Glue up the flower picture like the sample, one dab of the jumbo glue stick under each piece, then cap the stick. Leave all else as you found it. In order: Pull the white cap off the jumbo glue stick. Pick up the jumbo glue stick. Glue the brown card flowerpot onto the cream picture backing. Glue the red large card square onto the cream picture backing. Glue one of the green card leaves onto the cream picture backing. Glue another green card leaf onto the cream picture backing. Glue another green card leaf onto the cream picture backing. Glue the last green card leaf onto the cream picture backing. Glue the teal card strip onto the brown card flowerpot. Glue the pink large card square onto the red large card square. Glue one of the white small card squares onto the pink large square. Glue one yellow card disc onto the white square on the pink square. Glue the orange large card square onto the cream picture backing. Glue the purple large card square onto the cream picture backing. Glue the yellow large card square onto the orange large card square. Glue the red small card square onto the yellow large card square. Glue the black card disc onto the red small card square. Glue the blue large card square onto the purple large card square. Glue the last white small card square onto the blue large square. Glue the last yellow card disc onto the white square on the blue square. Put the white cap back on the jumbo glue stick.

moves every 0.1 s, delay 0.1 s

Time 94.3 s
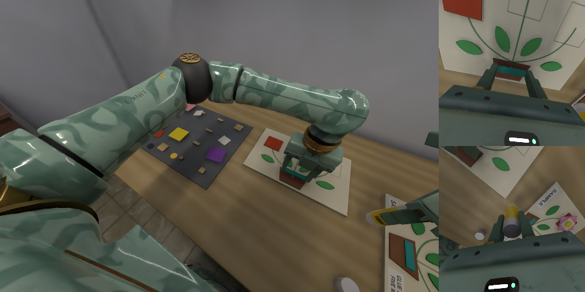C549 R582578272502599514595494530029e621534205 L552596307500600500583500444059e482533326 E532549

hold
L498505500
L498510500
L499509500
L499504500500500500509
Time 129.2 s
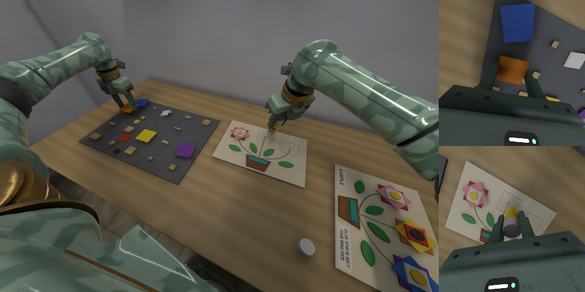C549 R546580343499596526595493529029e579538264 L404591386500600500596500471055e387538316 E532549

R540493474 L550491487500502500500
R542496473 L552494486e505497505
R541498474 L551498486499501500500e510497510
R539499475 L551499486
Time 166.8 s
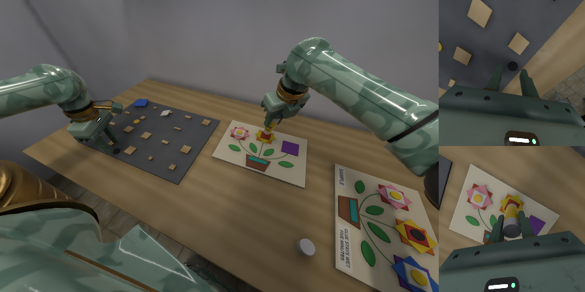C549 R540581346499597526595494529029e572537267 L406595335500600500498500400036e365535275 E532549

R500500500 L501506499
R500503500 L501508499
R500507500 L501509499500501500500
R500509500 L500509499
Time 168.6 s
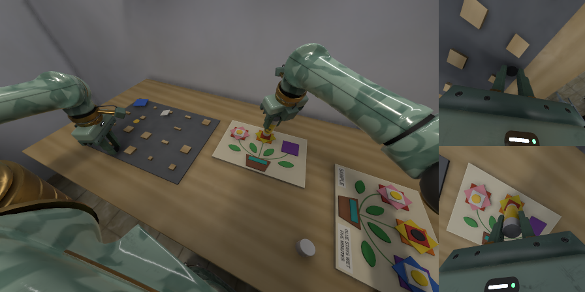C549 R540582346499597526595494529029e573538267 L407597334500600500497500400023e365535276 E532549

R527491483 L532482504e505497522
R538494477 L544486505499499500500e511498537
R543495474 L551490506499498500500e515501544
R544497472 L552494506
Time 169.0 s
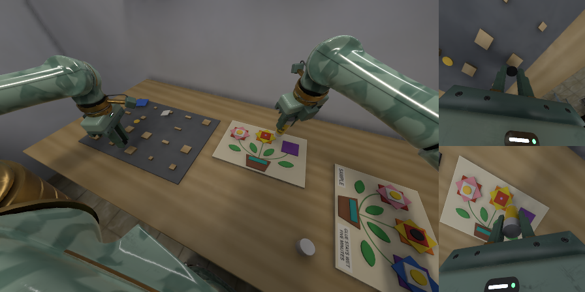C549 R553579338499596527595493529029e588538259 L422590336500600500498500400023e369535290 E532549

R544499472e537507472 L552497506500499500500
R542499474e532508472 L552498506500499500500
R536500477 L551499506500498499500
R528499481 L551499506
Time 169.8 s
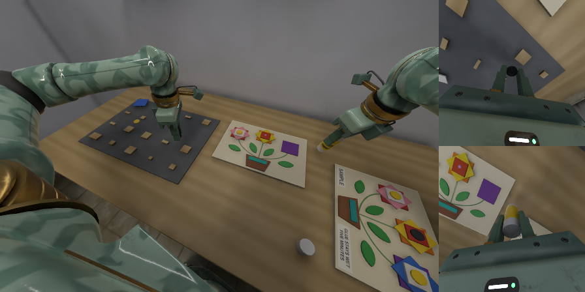C549 R578578322499597526595493529029e605540242 L467589341499600500503500400023e400538326 E532549

L551499506501499499500
L552499507501498499500
R500499499 L552499507
L552499507500499499500
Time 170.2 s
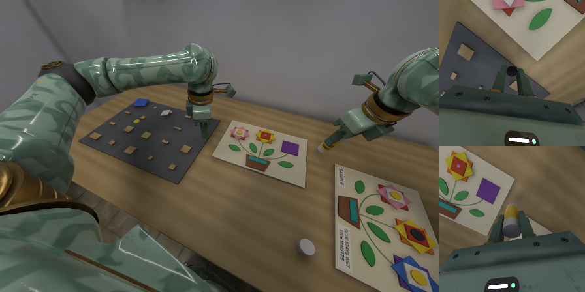C549 R578578322499597526595493529029e605540242 L490589344499600500505500400023e422538335 E532549

L551499506500499499500
L551499506501498499500
L551501507
L550503508501499499500
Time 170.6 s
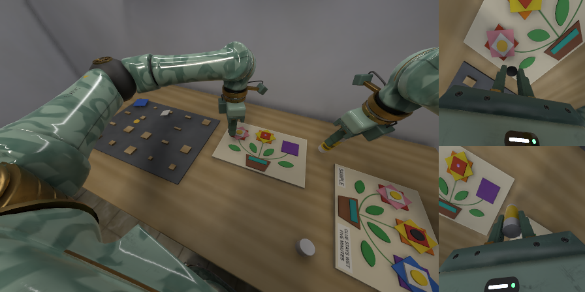C549 R578578322499597526595493529029e605540242 L513589346500600500507500400023e444538338 E532549

L549506507500499499500
L547508506500498499500
L538509506
L528508505
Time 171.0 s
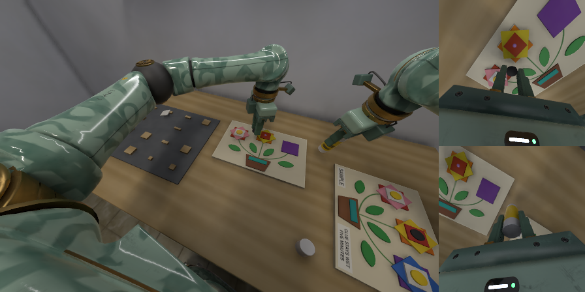C549 R578578322499597526595493529029e605540242 L534592348500600499509499400023e465540334 E532549

L516506504
L507504502501499500500
L501502501
L500501501501500499500
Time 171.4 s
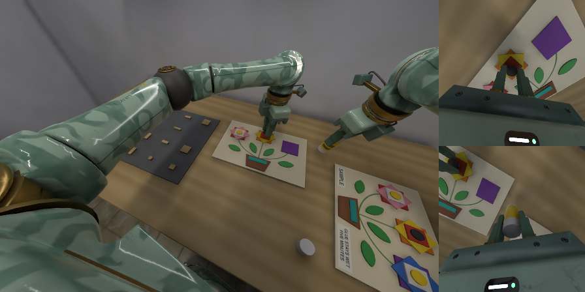C549 R578578322499597526595494529029e605540242 L540594349499600500510500401023e470541332 E532549

hold
L499499500
hold
hold
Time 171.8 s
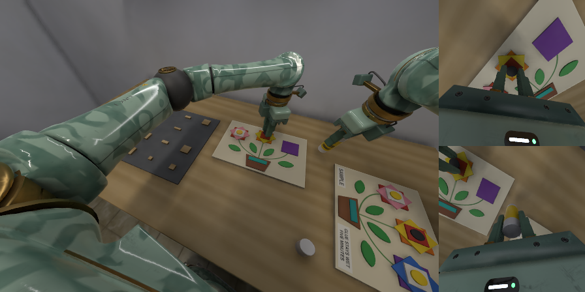C549 R578578322499597526595494529029e605540242 L540595350500600501510500401023e470541332 E532549

L499504500
L499509500
L499508500
L500504500500500500509
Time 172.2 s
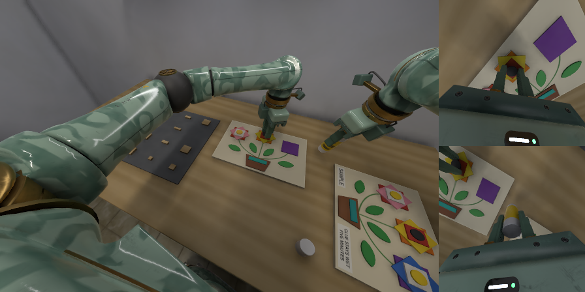C549 R578578322499597526595494529029e605540242 L540597350500600500510500401023e470543332 E532549

hold
hold
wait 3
L499495499
L499490499
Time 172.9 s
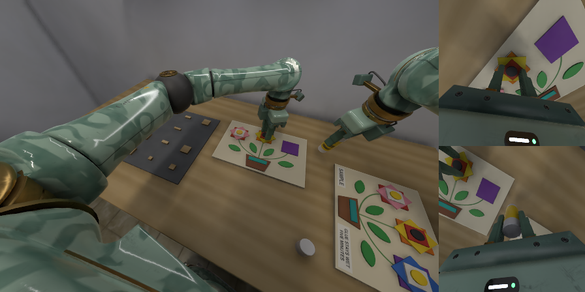C549 R578578322499597526595494529029e605540242 L540598350500600500510500401032e470543332 E532549

L500483500
L500480500
L500482499
L499488499
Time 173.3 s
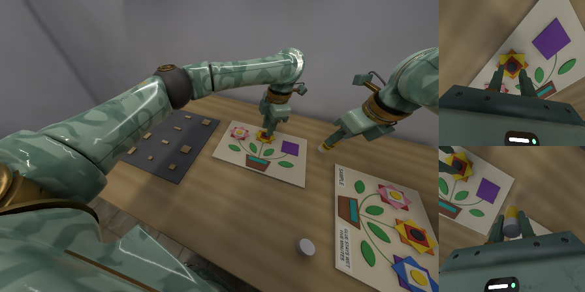C549 R578578322499597526595494529029e605540242 L540592350500600500510500401032e470540332 E532549

L499493499
hold
hold
hold
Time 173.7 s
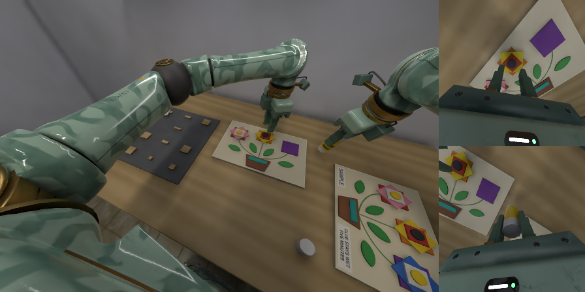C549 R578578322499597526595494529029e605540242 L540588350500600500510500401032e470538332 E532549

B499502496
B498508482
B496517464
B495524450
B494528442
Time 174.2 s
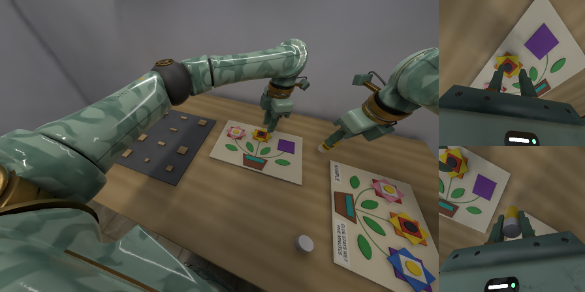C549 R578578322499597526595494529029e605540242 L540589350500600500510500401032e469538332 E532549

B494528439
B494525445
B495520457
B497512474
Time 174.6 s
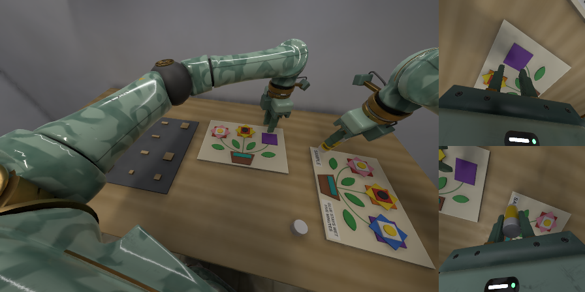C549 R578578322499597526595494529029e605540242 L540589350500600500510500401032e470538333 E532549

hold
hold
hold
hold
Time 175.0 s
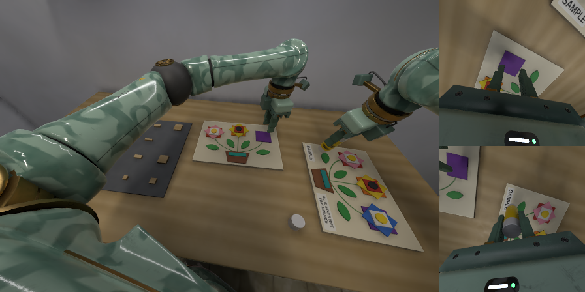C549 R578578322499597526595494529029e605540242 L540589350500600500510500401032e470538332 E532549

L491499500
L481499502500499500536
L465500505
L452500507500498500500
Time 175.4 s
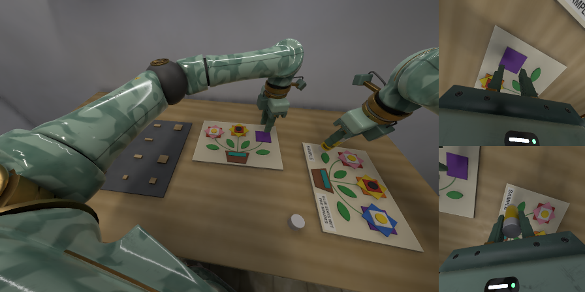C549 R578578322499597526595494529029e605540242 L536588350500600501510501401044e466538334 E532549

L446500507
L444499507500498500500
L443499508
L443500508499498501500
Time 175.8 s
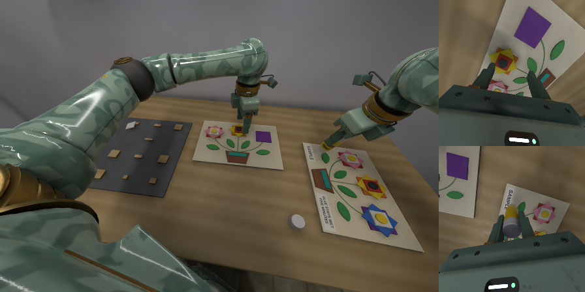C549 R578578322499597526595494529029e605540242 L511588354501600501513501401068e437538338 E532549

L443500508
L442500508499499501500
L442500508500498500500
L443500508500498500500
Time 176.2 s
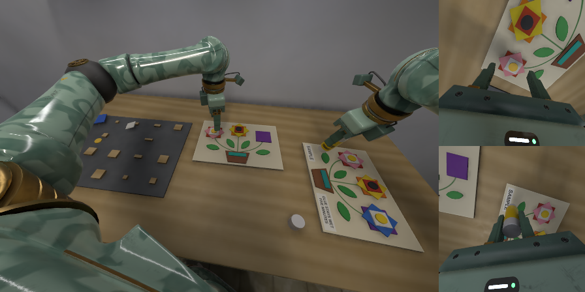C549 R578578322499597526595494529029e605540242 L487589358500600500515500401068e416539333 E532549

L443499508
L444500507499499501500
L443500508500498501500
L444499508500498500500
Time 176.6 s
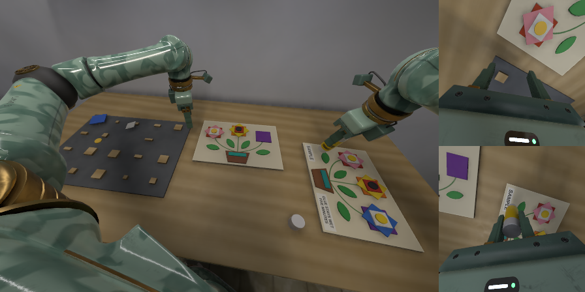C549 R578578322499597526595494529029e605540242 L462589362500600500518500402068e398539324 E532549

L444500507500498500500
L444500507500498501500
L443500508500498501500
R499499500 L444500508
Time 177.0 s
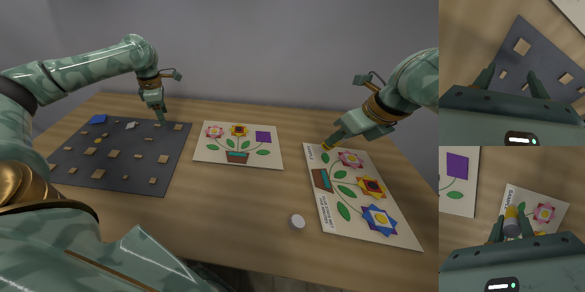C549 R578578322499597526595494529029e605540242 L438589366500600500520500402068e385537314 E532549

R493499503 L444499508500498500500
R485499508 L443499508
R473499516 L444500508501498501500
R462499522 L445500507501498501500
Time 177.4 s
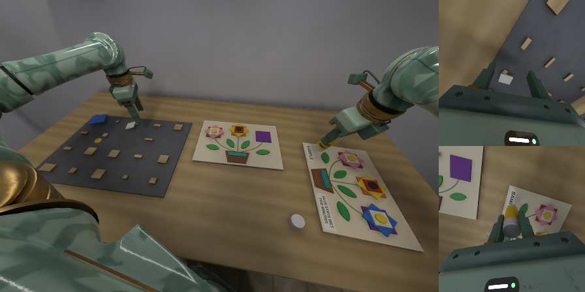C549 R573578325499597526595494529029e601540247 L414589370501600500523500403068e378536306 E532549

R456500525 L443501508500498500500
R455501526 L443502508500498500500
R455504526 L445505508
R457506525 L447506507501499501500
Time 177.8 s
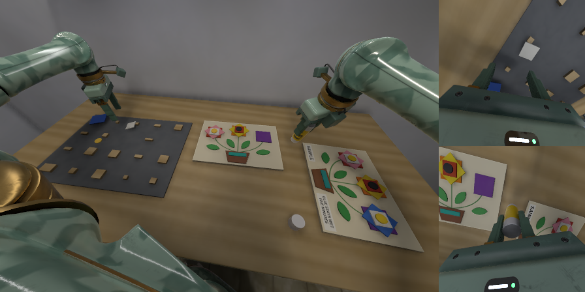C549 R555579336499597525595494529029e586538260 L389589374501600500525499403068e376535303 E532549

R463506522 L455507506501498501500
R471506517 L465507505
R481505510 L478505503500499501500
R491503505 L490503502
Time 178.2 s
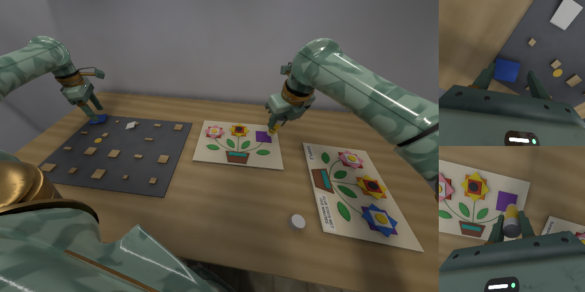C549 R540582345499597525595494529029e573539267 L371593377501600500527500404068e378536305 E532549

L497501500
hold
hold
L500499500
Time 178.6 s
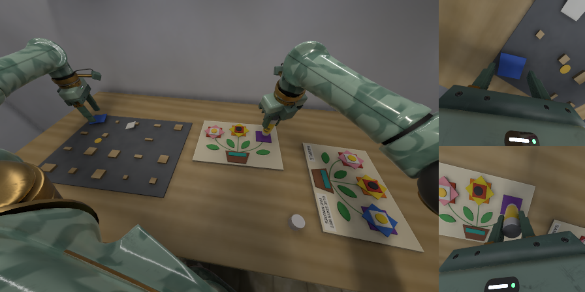C549 R539582346499597526595494529029e572539268 L369593377500600500528500404068e378536305 E532549

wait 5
L501500500
hold
hold
L501499499
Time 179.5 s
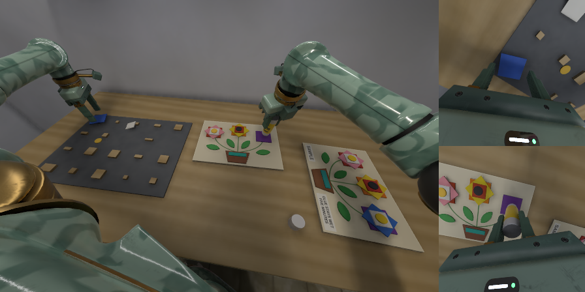C549 R539582346499597526595494529029e572539268 L370593377500600500528500404068e378536305 E532549

hold
R500500499 L500500499
R500504500 L499504500
R499508500 L498508500
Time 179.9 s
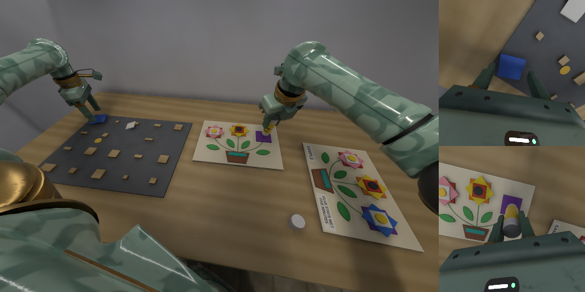C549 R539583346499597526595494529029e572539268 L370594377500600500528500404068e378536305 E532549

R499510501 L499511500
R499509501 L499510499
R499505500 L499506499
hold
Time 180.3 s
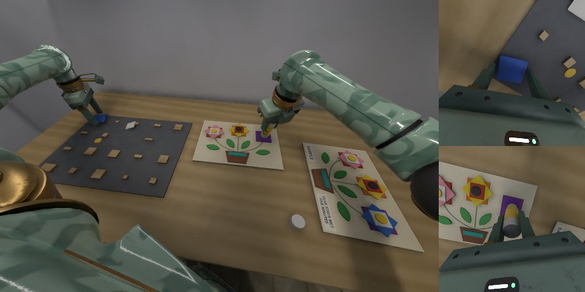C549 R538586347499597526595493529029e571541268 L369598377500600500528500404068e378536306 E532549

hold
L501499500500500500485
hold
L500500500
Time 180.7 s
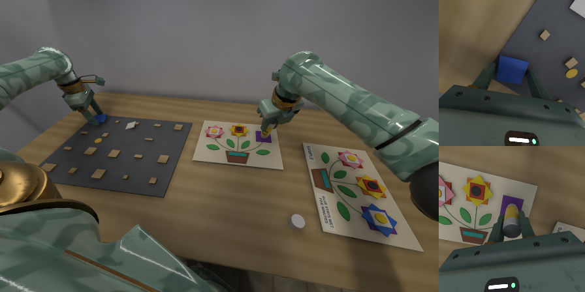C549 R538586347499596526595493529029e571541268 L369598377500600500528500404055e378536306 E532549

hold
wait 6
R500495499 L500493500
R500488498 L501486500
R504483492 L507482498
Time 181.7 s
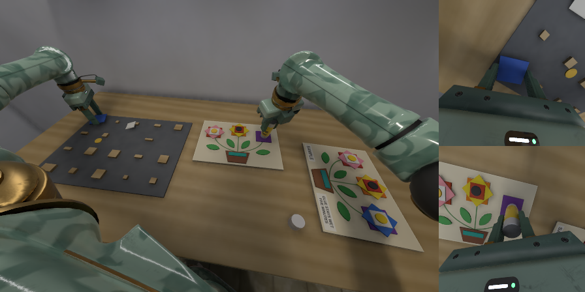C549 R538585346499597526595493529029e572540267 L369597377500600500528500404055e378536305 E532549

R509483482 L517483496500499500500
R517486469 L532486494500498500500
R523490458 L544489493500497500500
R526495451 L550492492500497499500
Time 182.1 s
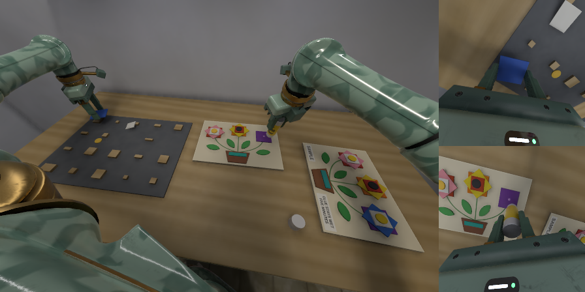C549 R543579337499596527595493529029e586538260 L379590375500600500530500404055e376534303 E532549

R526498450 L553495492500497499500
R522499457 L553498491499497499500
R518500467 L553499492499497499500
R511500479 L553500492500497500500
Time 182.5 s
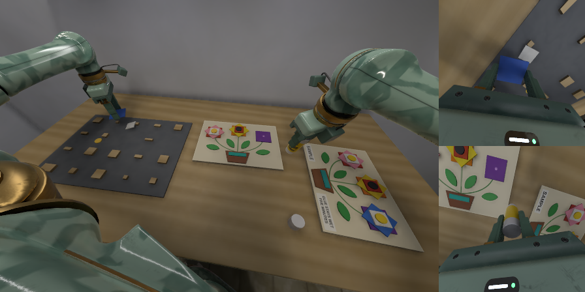C549 R553578318499596527595493529029e601538247 L402589372500600500534500406055e377535305 E532549

R506500489 L553500492500497500500
R502499495 L552500492499497499500
L553499492499497499500e514504520
L553499492500497500500e517502520
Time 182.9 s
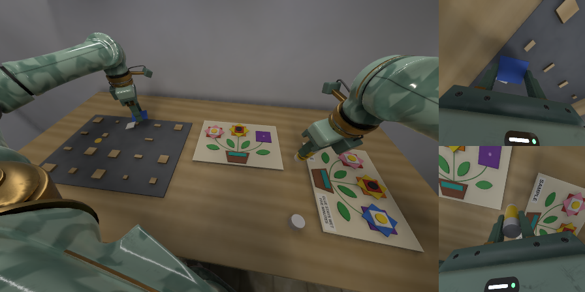C549 R556578313499597526595494529029e603537245 L425589368500600500538500408055e383537311 E532549

L553498492500497499500
L553499491499497499500
L553499491500497500500
L553499492500497500500
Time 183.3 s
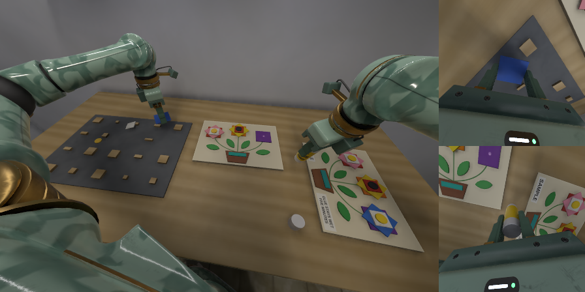C549 R556578313499597526595493529029e603537245 L448588364500600500543500410055e393538321 E532549

L552499492500497499500
L552499492500497499500
L552499491500497500500
L553500491500497500500
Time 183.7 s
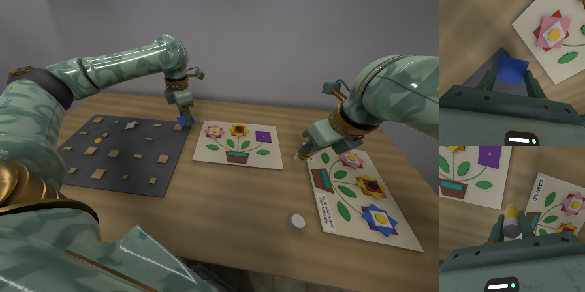C549 R556578313499597526595493529029e603537245 L471588361500600500547500412055e409539330 E532549

L553499492500497499500
L552499492500497499500
L552499491500497499500
L553499491500497499500
